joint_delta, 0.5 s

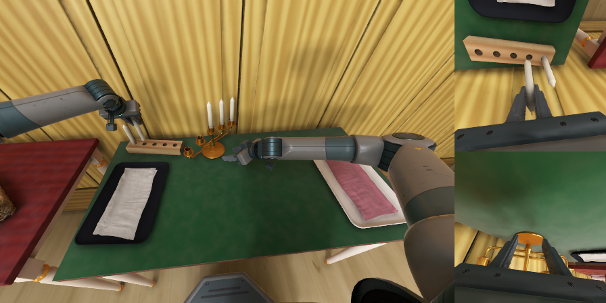R joints 70 42 -96 112 -147 41 -129, 660 -67 59, 55 50 -67, -67 74 0, 60. L joints 90 49 -96 92 60 -63 60, 794 357 173, 57 8 -82, -14 99 0, 19. Torso joints 674. Base. Camera 136 -6 639, 68 -6 -73, -9 -100 0

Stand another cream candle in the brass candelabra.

R499500500499499499500500 L553460523614526416541491 T501 B500500500
